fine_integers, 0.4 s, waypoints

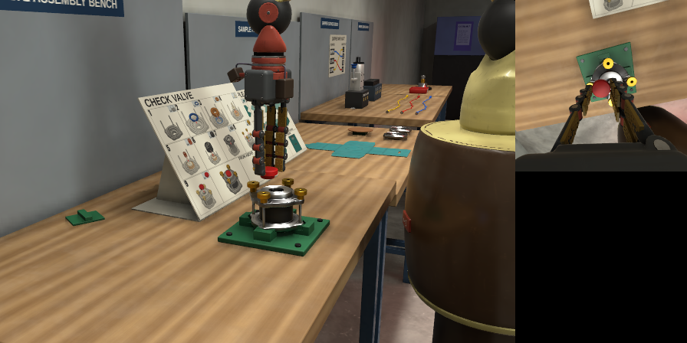R 482 24 155, 1 1 -100, -51 -86 -1, 37. Base. Camera 424 966 390, 8 -96 -26, -100 -8 0
48182,2414,15529,-30195,8247,-106,3735,0,0,0

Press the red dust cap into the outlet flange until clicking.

46628,623,13580,-30181,8717,-7,2910,-2,1,0
